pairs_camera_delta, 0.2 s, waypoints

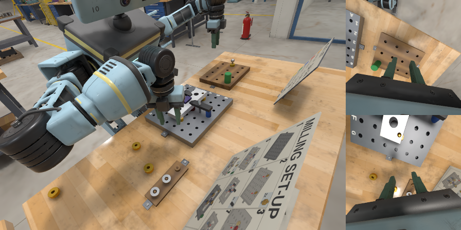R -9 18 570, 15 74 66, 98 -2 -21, 44. L 218 -364 886, 14 74 66, 49 -63 61, 34. Base. Camera 508, -15 -74 -65

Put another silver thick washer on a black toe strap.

R: position x=-9 y=+34 z=-37 rotation rx=-1.2 ry=-3.3 rz=-2.9 | L: position x=+0 y=+0 z=+0 rotation rx=+0.1 ry=+0.0 rz=+0.0 | base forward=+0 left=+0 turn_left=+0.0
